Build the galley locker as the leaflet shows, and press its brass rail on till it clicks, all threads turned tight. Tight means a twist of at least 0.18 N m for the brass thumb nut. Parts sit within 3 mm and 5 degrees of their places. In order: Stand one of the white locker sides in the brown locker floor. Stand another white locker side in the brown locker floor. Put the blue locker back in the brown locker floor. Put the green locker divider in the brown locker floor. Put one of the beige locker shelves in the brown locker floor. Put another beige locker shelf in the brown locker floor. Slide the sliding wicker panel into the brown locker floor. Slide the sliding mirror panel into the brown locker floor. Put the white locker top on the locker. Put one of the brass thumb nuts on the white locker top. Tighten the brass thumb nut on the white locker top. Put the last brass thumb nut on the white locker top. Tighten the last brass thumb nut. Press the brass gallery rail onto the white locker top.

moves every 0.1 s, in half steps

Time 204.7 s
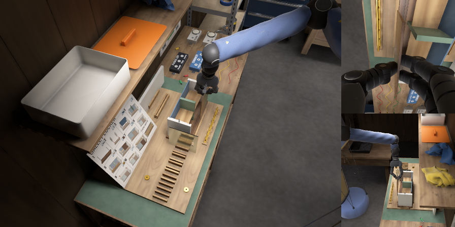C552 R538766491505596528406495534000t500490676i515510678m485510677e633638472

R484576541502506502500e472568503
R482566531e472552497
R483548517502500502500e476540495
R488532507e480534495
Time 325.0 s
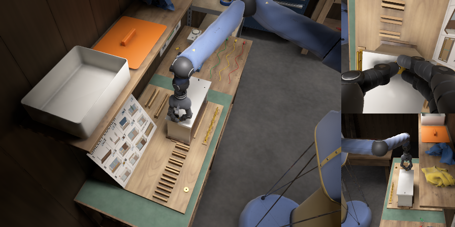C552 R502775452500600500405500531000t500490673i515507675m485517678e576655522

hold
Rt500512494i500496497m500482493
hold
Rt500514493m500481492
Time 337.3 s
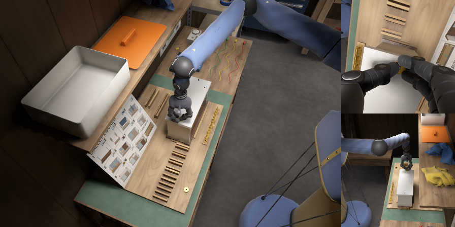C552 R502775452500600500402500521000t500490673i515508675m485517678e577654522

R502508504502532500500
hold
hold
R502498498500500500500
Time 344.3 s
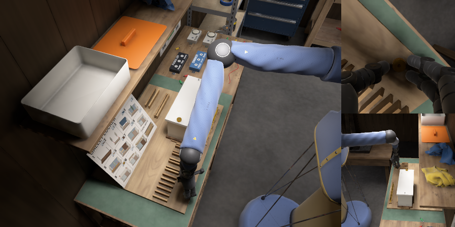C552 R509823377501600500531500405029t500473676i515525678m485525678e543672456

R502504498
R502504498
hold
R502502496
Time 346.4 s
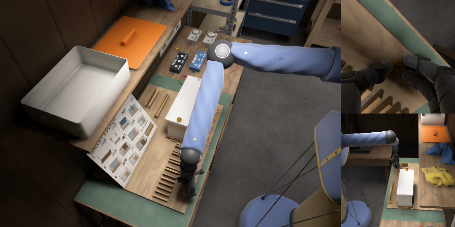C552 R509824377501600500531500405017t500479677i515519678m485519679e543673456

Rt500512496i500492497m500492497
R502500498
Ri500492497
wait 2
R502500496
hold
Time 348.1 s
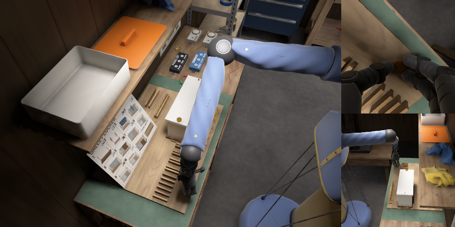C552 R509818377501600500531500405015t500480677i515518678m485518678e544669458

hold
hold
R502476502
R504452508500498500500
R503428520500494500500e509444526
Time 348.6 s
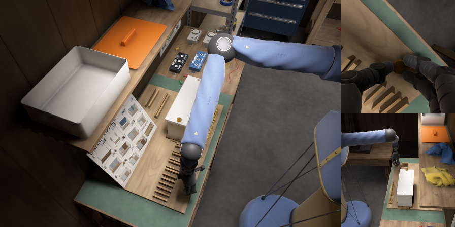C552 R509814377500600500531500405015t500480677i515518678m485518678e544666460

R504418534500488498500e512436533
R505412550500484496500e518430543
R507418564500480494500e523432553
R508424575500476496500
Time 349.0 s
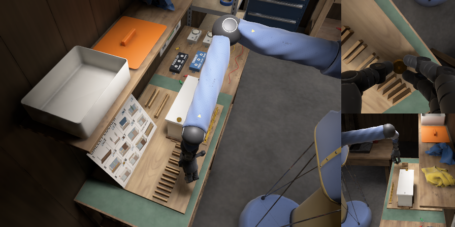C552 R510797388502600500541499409015t500480677i515518678m485518678e548651469

R510430583502472496500
R509438591502470496500
R509446593500468496500e539446566
R511452595500466498500e543450568
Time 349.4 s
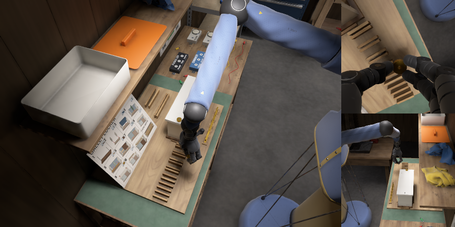C552 R512784406504600501560499420015t500480677i515518678m485518678e556638484

R513456597500466500500
R513462599500464500500e550490591
R513466603500464500500e552498591
R513472603498464498500e554494585
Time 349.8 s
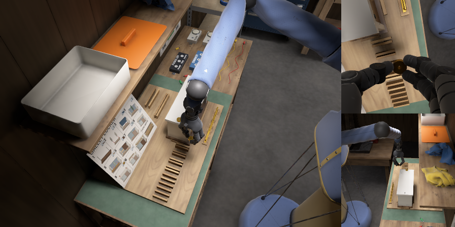C552 R515776428503600501578498438015t500480677i515518678m485518678e567632501

R513472603500464500500e558506589
R513474603500464502500e560510585
R515478603500464502500e560498573
R515480603500462502500e562506573
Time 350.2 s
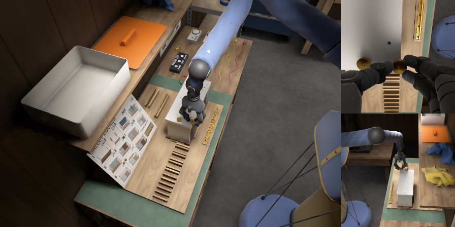C552 R518772450502600500592498461015t500480677i515518678m485518678e581631519

R517484603500462502500e564524577
R515486605500464502500e568524576
R517486605500464502500e570532574
R517488605502464502500e569528568
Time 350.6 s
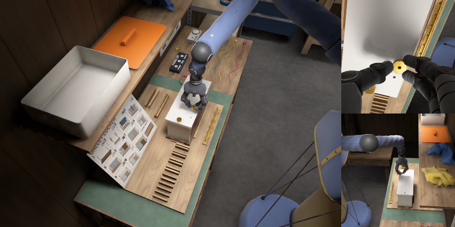C552 R521769472501600499599499487015t500480677i515518678m485518678e596636535

R519490607502464502500e567516557
R517492605502466502500e564506547
R519492603500468502500e568520549
R519492603502468502500e567536551
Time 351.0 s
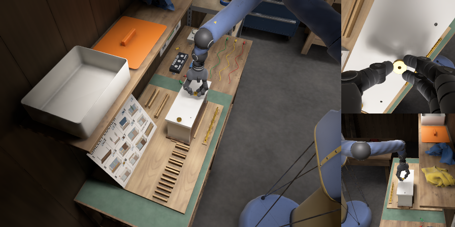C552 R525768495499600499599501512015t500480677i515518678m485518678e611638547

R521496605502468502500e566528545
R521498603502472500500e554514533
R519498595502476500500e549508526
R518500579502480500500e537508520
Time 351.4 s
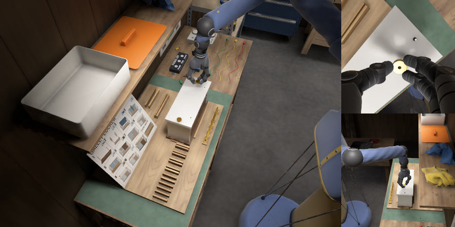C552 R529768517499600499595501532015t500480677i515518678m485518678e624642554

R517502565502486498500
R514506545502492498500
R509512528
R505508512
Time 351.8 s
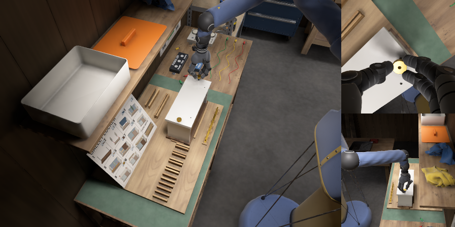C552 R532770527500600499592501539015t500480677i515518678m485518678e629643557

R504500502502500500500
hold
hold
hold
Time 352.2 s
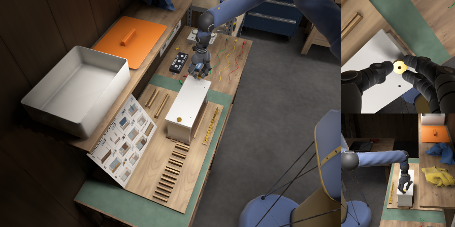C552 R532770528500600499592500539015t500480677i515518678m485518678e629643557

hold
R500498494502500498500
R500500492
R500502494
R502504496
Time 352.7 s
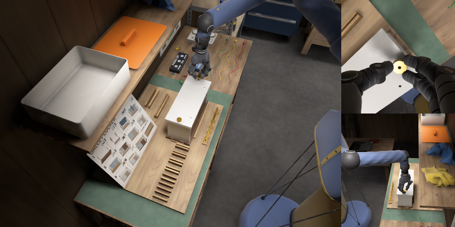C552 R532771528501600500592499539015t500480677i515518678m485518678e627643556

R502504498
R502504496
R502502496
R502500496
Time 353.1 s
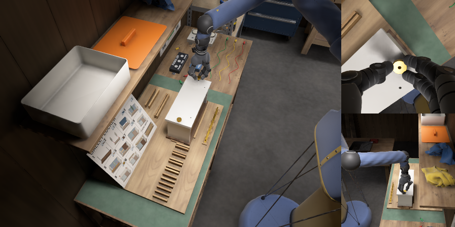C552 R532773528501600500592499539015t500480677i515518678m485518678e627644556

R502500498
R502500498
R502500496
R502500496
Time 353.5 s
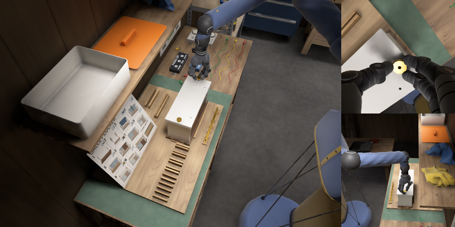C552 R532773528501600500592499539015t500480677i515518678m485518678e627644556

R502502496
R502504498e500520504
R502502498e502526506
R502502498e498526504
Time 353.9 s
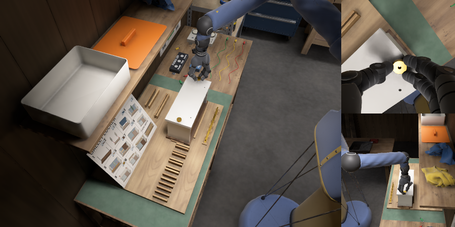C552 R532775528501600500592499539015t500480677i515518678m485518678e627647557

hold
R502500496
hold
R502498496
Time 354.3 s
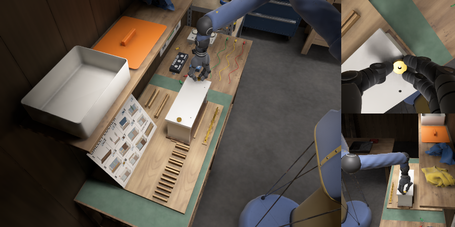C552 R532775528501600500592499539015t500481677i515519678m485518678e627648557

hold
hold
R502496498
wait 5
R502498496500542500500
R502498498500582500500
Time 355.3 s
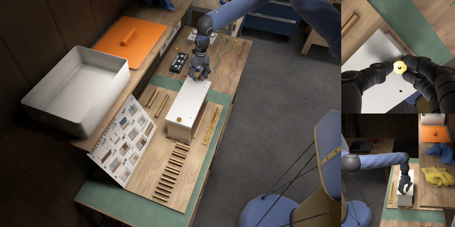C552 R532775528501600500596499529015t500481677i515518678m485518678e627649558

R502498500500602500500e500524504
R502498500500602500500
R502498500500602500500e504516504
R504498500500602500500
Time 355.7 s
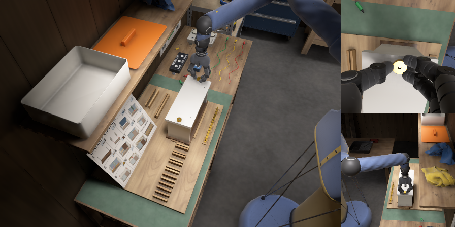C552 R532775528501600500590499457015t500481677i515518678m485518678e629653559

R504498500502602500500
R504498500502602500500e504516504
R504498500500604500500
R506498500500602500500
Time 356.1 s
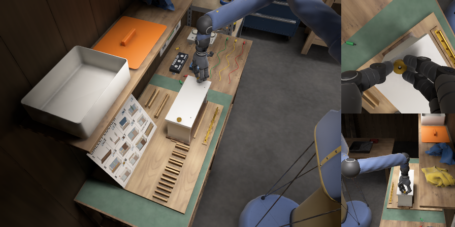C552 R532775529501600500537500407015t500481677i515518678m485519678e630656560

R506498498500600500500e504518504
R506498498500600500500
R506498498500598500500e502512502
R506498496500596500500
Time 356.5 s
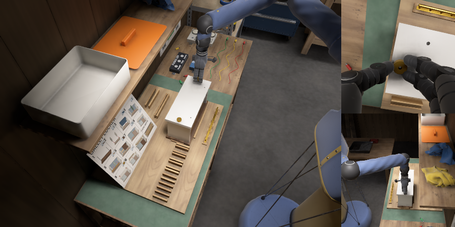C552 R533775529501600500467500406015t500481677i515519678m485519678e631659561

R506498496500598500500
R506498496500598500500e502516502
R506498496500598500500
R506498494500598498500e498508500
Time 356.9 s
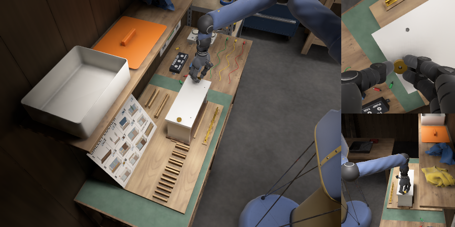C552 R533775528500600500414500450015t500481677i515519678m485519678e632662561

R506498494500598498500
R504498494500598500500
R504498494500598500500e498512500
R504498494500598500500
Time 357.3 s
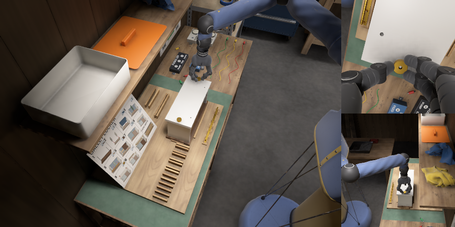C552 R534775528500600500402500519015t500482676i515520678m485520678e632663561

R502498494500578500500
R504498496500542500500
R504498496
hold
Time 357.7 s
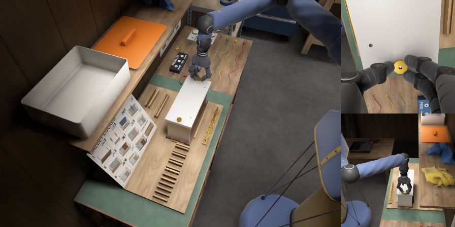C552 R534776528500600500415500552015t500482676i515520678m485520678e632665562

hold
R502498498t500505498i500494498m500495498e492490496
R500498498500494498500t500501500i500499500m500499500e490484496
R500498498502486498500t500499500i500501500m500501500e490484496
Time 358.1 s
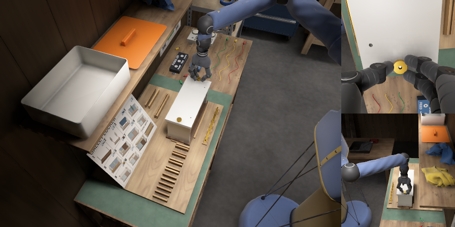C552 R533775528501600500413501550017t500480677i515520678m485520678e632663561

R500498498502476500500t500498500i500503500m500503500
R502498498500450500500t500497500i500504500m500504500e496490498
R502498500500422500500t500494500i500505500m500505500
R500496500500404500500m500503500
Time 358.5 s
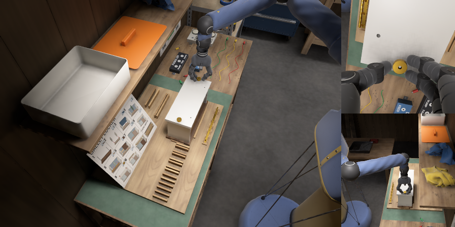C552 R533776528501600500400501510027t500475677i515525678m485525678e631660561

R502496498500402500500i500501500e498488498
R502496496500402500500
R500496496500404500500
R500496498500404500500e496490498
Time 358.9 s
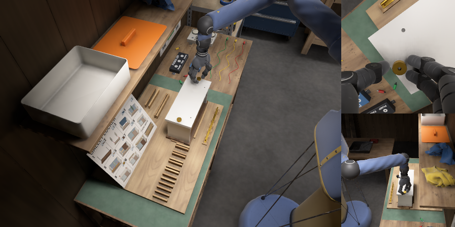C552 R533776528501600500418501443029t500473677i515525678m485525678e631658560

R500496500500402500500
R500496498500402500500
R500496498500400500500e492492496
R500496498500400500500
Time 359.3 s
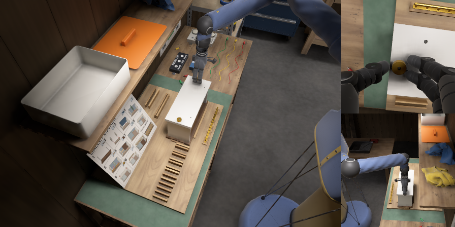C552 R533776528501600500476500403029t500473677i515525678m485525678e630655560

R500496498500398500500e494484496
R502496496500398500500
R500496496500402502500
R500496496500404502500
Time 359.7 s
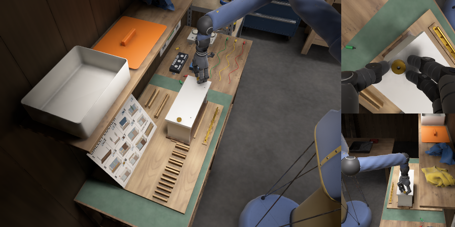C552 R533776528501600499546499411029t500473677i515525678m485525678e629652559

R502498496502404500500
R502496496502400500500
R500496496500398500500
R500496496500398500500e494490496
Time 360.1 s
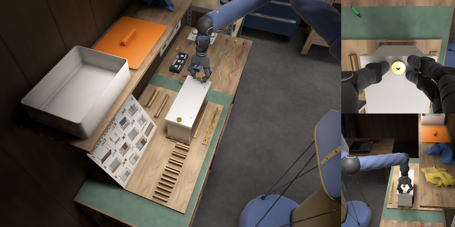C552 R532776528501600500593499464029t500473677i515525678m485525678e628650558

R502496496500398500500
R502496494500398500500e492482494
R502498496500398500500
R500496496500398502500
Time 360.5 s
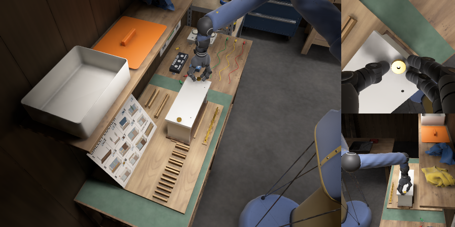C552 R532776528501600500593499537029t500473677i515525678m485525678e627646557

R502496496500398500500e494484494
R504496496500398500500
R502496496500398500500
R504496496500398500500e490482492
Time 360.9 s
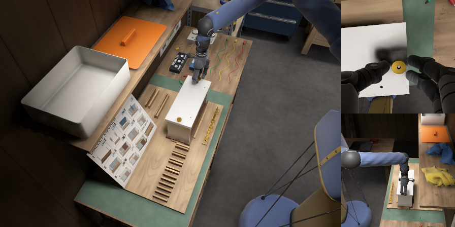C552 R533776527501600500544500590029t500473677i515525678m485525678e626643556

R504494496500408500500
R502496496500444500500
R504498498500480500500
R502496498
